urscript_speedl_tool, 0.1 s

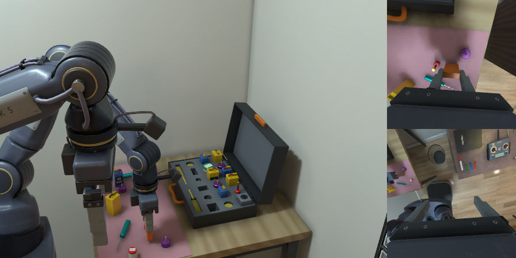R -138 414 505, 0 100 0, 12 0 -99, 110. L -128 802 924, 0 100 0, 26 1 -96, 39. Base. Camera 1669, 0 47 88, 100 0 0

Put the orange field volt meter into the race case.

speedl(in_tool([-0.006, 0.001, -0.002, 0.00, 0.00, 0.00]), a=5) # right
rq_move(0) # right
speedl(in_tool([0.045, -0.061, -0.194, 0.00, 0.00, 0.00]), a=5) # left
rq_move(188) # left
set_base([0.000, 0.000, 0.00])
